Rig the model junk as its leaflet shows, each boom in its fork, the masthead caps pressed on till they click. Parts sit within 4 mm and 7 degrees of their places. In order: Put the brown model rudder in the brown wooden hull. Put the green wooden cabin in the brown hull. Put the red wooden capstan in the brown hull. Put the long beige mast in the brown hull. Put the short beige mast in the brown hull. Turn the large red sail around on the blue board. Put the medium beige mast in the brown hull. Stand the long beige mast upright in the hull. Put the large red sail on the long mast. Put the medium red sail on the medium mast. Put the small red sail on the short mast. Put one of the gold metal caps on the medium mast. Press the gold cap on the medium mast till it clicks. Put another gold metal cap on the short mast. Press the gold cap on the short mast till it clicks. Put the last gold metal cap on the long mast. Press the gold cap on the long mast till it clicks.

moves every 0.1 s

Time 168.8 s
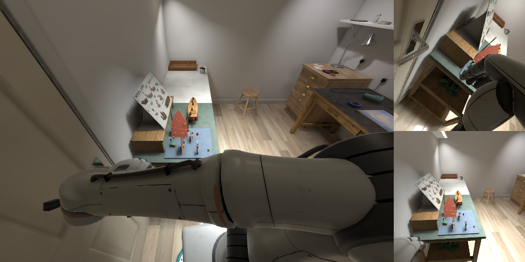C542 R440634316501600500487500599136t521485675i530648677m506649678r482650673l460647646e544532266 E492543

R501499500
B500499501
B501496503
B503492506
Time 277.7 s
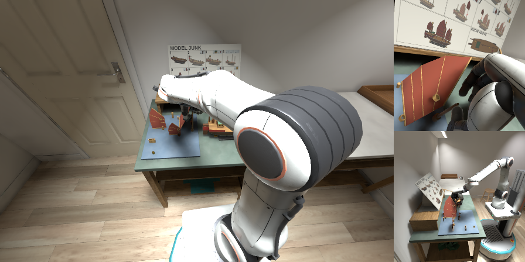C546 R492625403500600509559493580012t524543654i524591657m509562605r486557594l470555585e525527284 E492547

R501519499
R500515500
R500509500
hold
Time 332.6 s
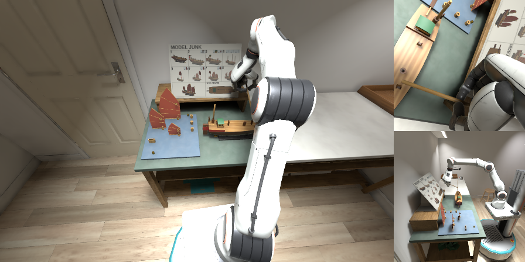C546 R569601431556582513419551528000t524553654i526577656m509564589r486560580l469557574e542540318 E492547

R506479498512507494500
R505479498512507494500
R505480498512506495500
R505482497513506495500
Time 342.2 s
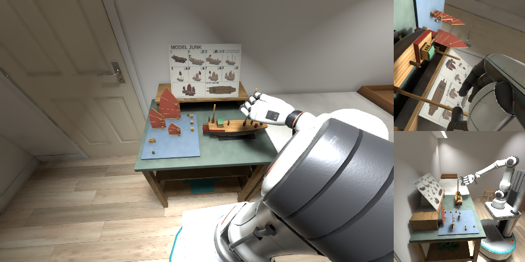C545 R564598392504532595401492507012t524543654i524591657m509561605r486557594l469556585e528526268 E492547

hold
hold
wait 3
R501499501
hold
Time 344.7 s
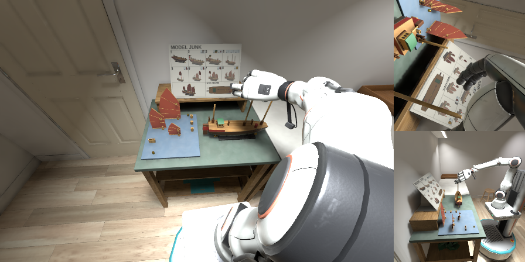C545 R558583405515545588402498518100t522506677i533629678m509626678r486557594l469556585e525527261 E492547

R472469528498512504500t500511500i500489500m500488500
R469471527500512507500t500510500i500490500m500488500
R468475526502512509500t500510500i500489500m500488500
R468479523503512510500t500509500i500489500m500488500
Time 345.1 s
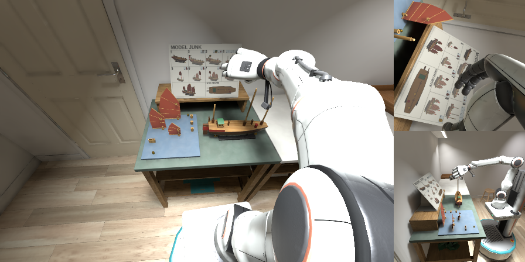C545 R546572418527549583407490536072t522520677i533615678m509611678r486557594l469556585e527528257 E492547

R468483520503511511500t500509500i500488500m500488500
R467485518504510512500t500509500i500487500m500488500
R467489516504510513500t500509500i500487500m500488500
R467492515503509513500t500510500i500487500m500494500
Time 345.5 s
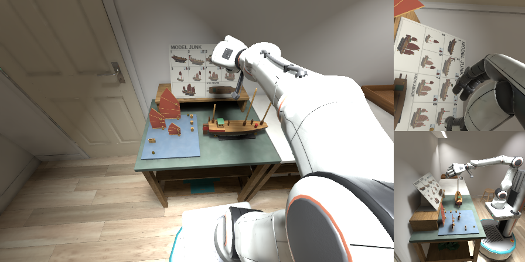C545 R532566426533552579419474552045t522531677i533599678m509595678r486557594l469556585e531527258 E492547

R466494514502509513500t500510500i500494500m500494500
R466495512502509513500t500506500m500499500
R465495511501509513500t500502499i500497499m500496499r500500499l501500499
R464497510499509513500t500501500m500499500r500500501l501500500
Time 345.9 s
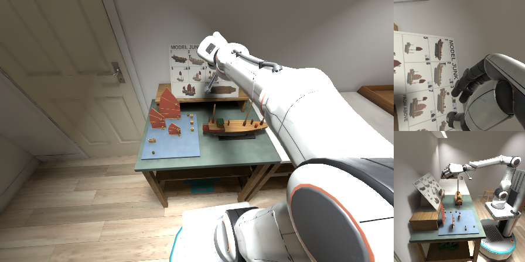C545 R517565432534557574434458563030t522540677i533592678m509590678r486557593l470556585e533527263 E492547

R464498508498509513500t500501500i500499500m500499500r500500501
R464500507496509512500t500506499i500498499m500498499r500500499l500500499
R465502507495509512500t500502500i500499500m501500500r499500500l500499500
R466505506494509511500t500502500m500499500l500500499
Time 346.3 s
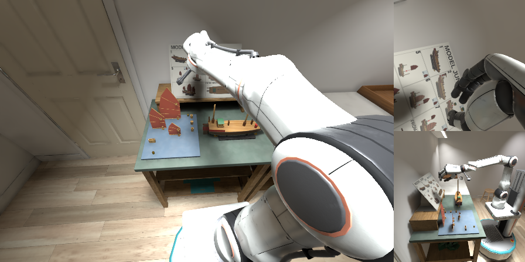C546 R501566436533568565453452574024t522543676i533589677m509588677r486557593l470555584e532526272 E492547

R468507505493508511500t500505499i500498500m500498499r500500498l500500498
R469508504493508511500t500501500i500501500m499500500r501500500l501500500
R470508504492508510500i500501500m500502500r500500501l501500501
R471508503490507510500m500502501
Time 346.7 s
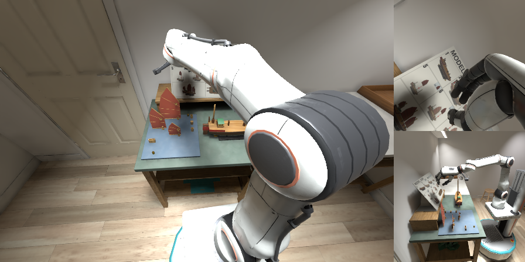C546 R487571437529580552472455585023t522545676i533589678m509588677r486557593l470555584e527527283 E492547

R472509503490506510500
R473509502489505510500
R474510501489505510500
R475510501489504510500
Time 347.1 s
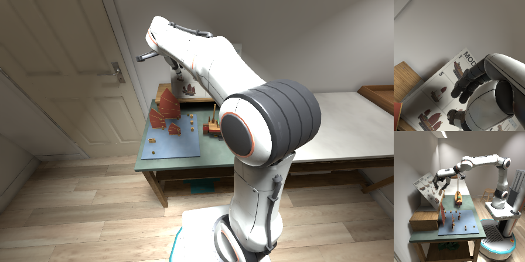C546 R474576438520592535486468594024t522544676i533589678m509589678r486557594l470555585e521530293 E492547

R475510501488503510500
R476511500487502509500
R477512499488501509500
R479515499488501509500
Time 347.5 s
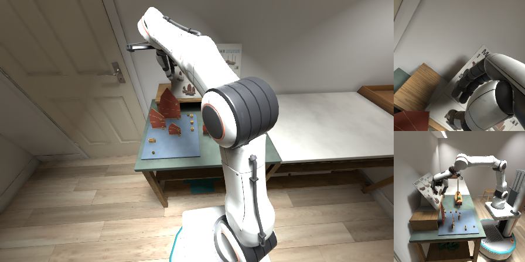C546 R462582437508598516494485599024t522544676i533589678m509589678r486557594l470555585e514535304 E492547

R482518499489501508500
R487520499493500506500
R495518499497500504500
R501512499
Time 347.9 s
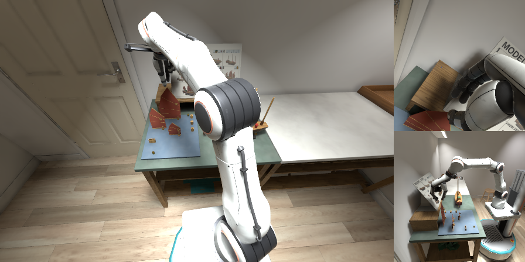C546 R455591436500600504495496600024t522544676i533589678m509589678r486557594l470555585e512538310 E492547

R502505500
hold
hold
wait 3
R502498498
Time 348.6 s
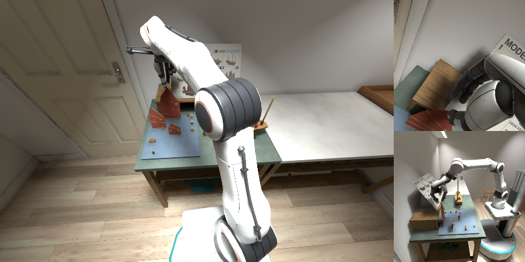C546 R455593436499600504496496600024t522544676i533589678m509589678r486557594l470555585e512538309 E492547

hold
R502498499
hold
hold
R502507497501499500500
